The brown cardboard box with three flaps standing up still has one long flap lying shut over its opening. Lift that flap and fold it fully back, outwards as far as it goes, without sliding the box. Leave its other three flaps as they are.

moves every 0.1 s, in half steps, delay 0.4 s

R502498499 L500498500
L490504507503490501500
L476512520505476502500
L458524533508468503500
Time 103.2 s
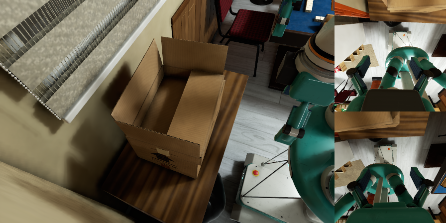C557 R570596381500600500541500591096e636566383 L545586299500600500541500591096e594565262

L442536546509464505496
L435544549509464505500
L435546549509464505488
L437548548509464505500
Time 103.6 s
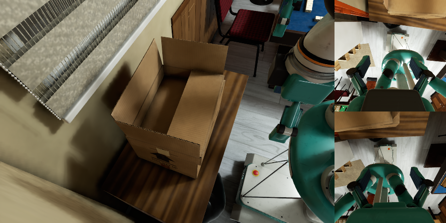C557 R570596381500600500541500591096e636566383 L542588302499600503530498595096e593565263

L439550548509466505490
L439552548510466506500
L439552548510464506490
L439554545509464505500
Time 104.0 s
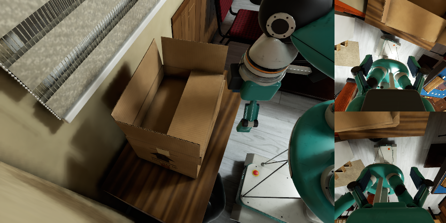C557 R570596381500600500541500591096e636566383 L527598313495600508503492600084e586567269

L439554545509464505490
L439556545510464506500
L439556545510466506492
L441556544510466506500
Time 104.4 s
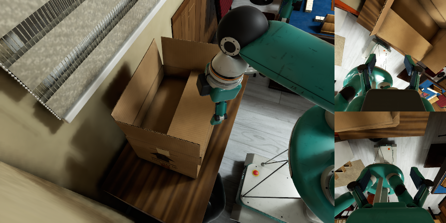C557 R570596381500600500541500591096e636566383 L514610323489599512477486596069e578571276

L441558544510464506500
L442560541509464505500
L442560541509464505500
L441560540510464506500
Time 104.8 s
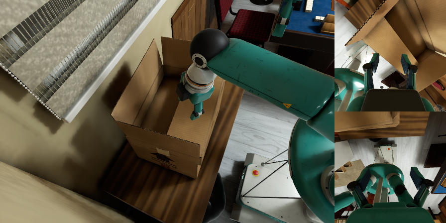C557 R570596381500600500541500591096e636566383 L500623333483597515453478585056e570578283

L443562539510464506500
L447562537509466505500
L449562533509466505500
L459554525508464507500
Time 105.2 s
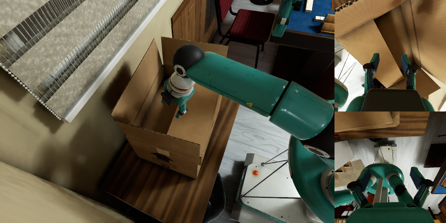C557 R570596381500600500541500591096e636566383 L489635342477596515434473570056e561587292

L469540515508464507500
L484522508506474504500
R502496499
L500498500501498502500
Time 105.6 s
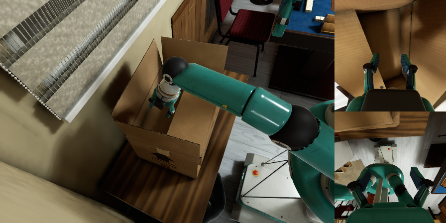C557 R570596381500600500541500591096e636566383 L476652350469594514418466545056e554601301

hold
hold
hold
hold
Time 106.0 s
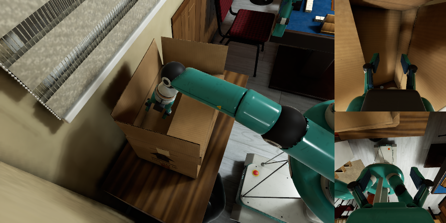C557 R570596381500600500541500591096e636566383 L473656352465593512412463531056e552606304

L502496499
L502494499
hold
hold
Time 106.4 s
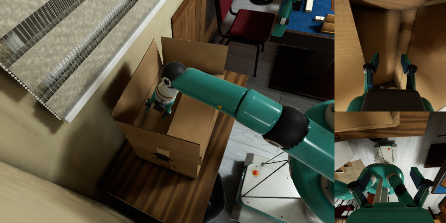C557 R570596381500600500541500591096e636566383 L473656352465593512413463531056e553605304

L502502499
L498526501
L494554501
L492572502
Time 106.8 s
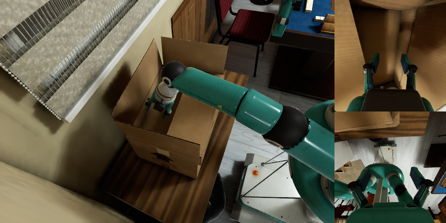C557 R570596381500600500541500591096e636566383 L473656352465593512413463531056e553605304

L490574503500500500512
L494562501
L498544501501500502540
L500522500
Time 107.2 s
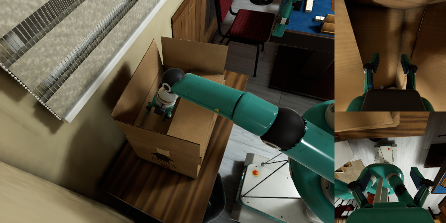C557 R570596381500600500541500591096e636566383 L472664352465593512413463531056e552607304

hold
hold
hold
hold
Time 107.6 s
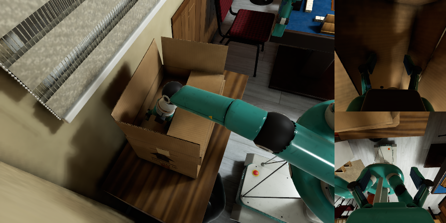C557 R570596381500600500541500591096e636566383 L470677353465593512413463531070e549612304

L502492499
L500482500
L500468500
L502456499
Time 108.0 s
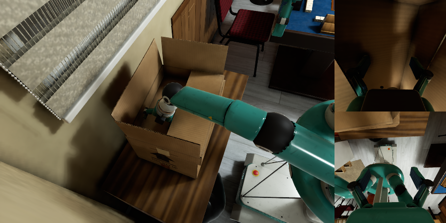C557 R570596381500600500541500591096e636566383 L470678353465593512413462531096e549612304

L506448499
L512442497
L515442495
L512462497
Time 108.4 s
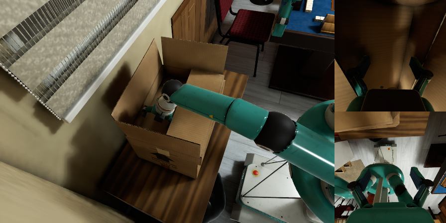C557 R570596381500600500541500591096e636566383 L470673353464593512413462531096e549611304

hold
L500498500
hold
L504494498
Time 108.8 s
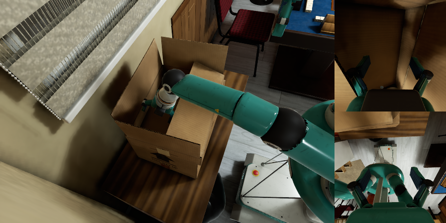C557 R570596381500600500541500591096e636566383 L472662352464592513413462531096e552606303

L515474495
L528450489
L543438484
L553440481
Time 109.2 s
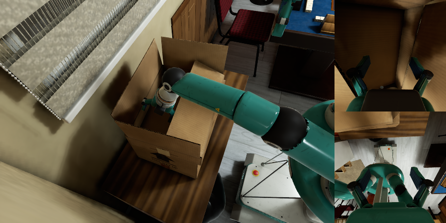C557 R570596381500600500541500591096e636566383 L472661352464593512413462531096e552606303

L561446479
L565452478
L564462476
L565470478
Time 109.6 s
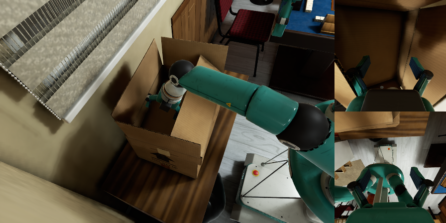C557 R570596381500600500541500591096e636566383 L479652349464592512413462531096e556596299

L566480477
L566488477
L568498476
L566506477
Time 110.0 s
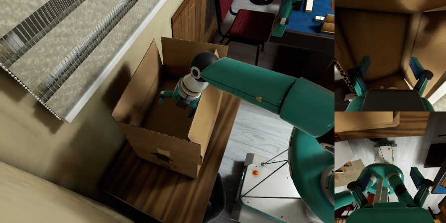C557 R570596381500600500541500591096e636566383 L493643345464592513413462531096e566582290

L566512477
L564516476
L560516478
L555512480
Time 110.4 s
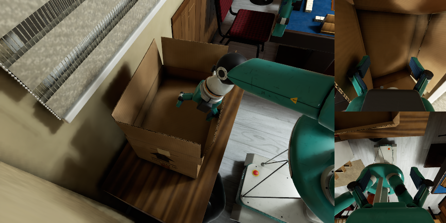C557 R570596381500600500541500591096e636566383 L508641339464592513413462531096e575573281

L548512484
L538514486
L525512492
L513506496
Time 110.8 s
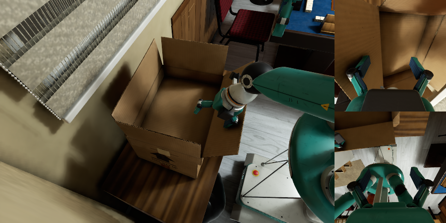C557 R570596381500600500541500591096e636566383 L521645334464592513413462531096e583568274

hold
hold
hold
hold
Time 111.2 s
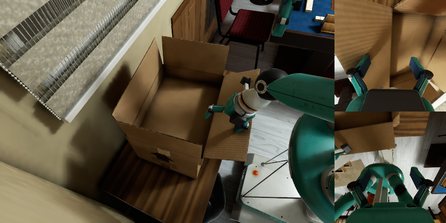C557 R570596381500600500541500591096e636566383 L528648332464592513413462531096e587567270

hold
hold
hold
L498488501
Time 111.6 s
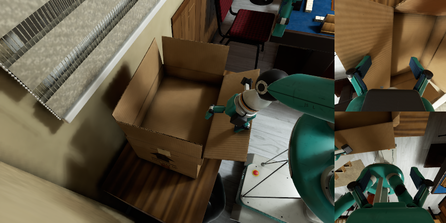C557 R570596381500600500541500591096e636566383 L528648332464593512413462531095e587567270

L492474502
L485444505
L481416507
L485402505
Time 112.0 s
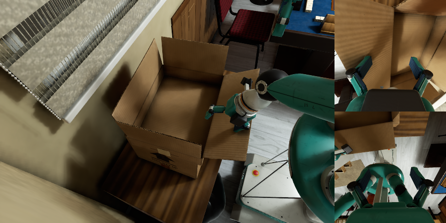C557 R570596381500600500541500591096e636566383 L528648332465593512413462531095e587567270

L489406505
L495442503
hold
L500498500
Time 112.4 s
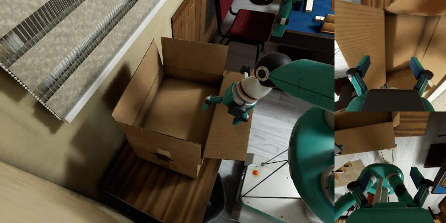C557 R570596381500600500541500591096e636566383 L525635333464593512413462531096e588566270

hold
hold
hold
hold
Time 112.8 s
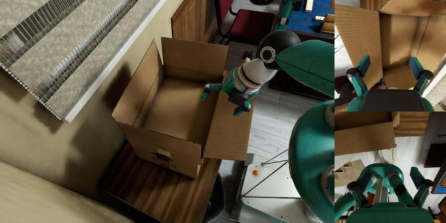C557 R570596381500600500541500591096e636566383 L524625334465593512413462531096e589566270

hold
hold
hold
hold
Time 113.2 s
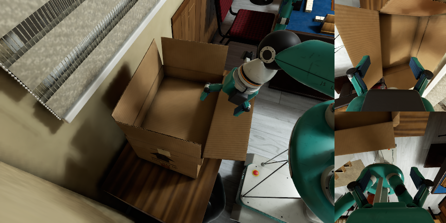C557 R570596381500600500541500591096e636566383 L524625334464593512413462531096e589566270

hold
hold
hold
hold
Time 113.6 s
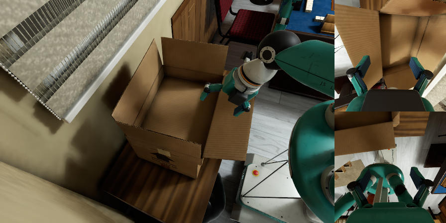C557 R570596381500600500541500591096e636566383 L524625334464593512413462531096e589566270

hold
hold
hold
hold
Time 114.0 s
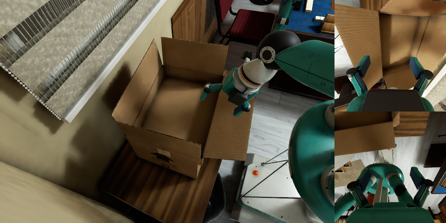C557 R570596381500600500541500591096e636566383 L524625334464593512413462531096e589566270

hold
hold
hold
hold
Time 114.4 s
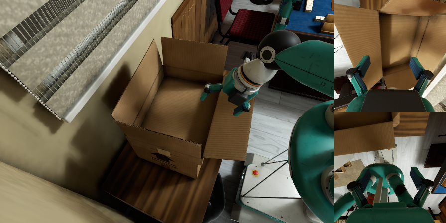C557 R570596381500600500541500591096e636566383 L524625334464593512413462531096e589566270

done
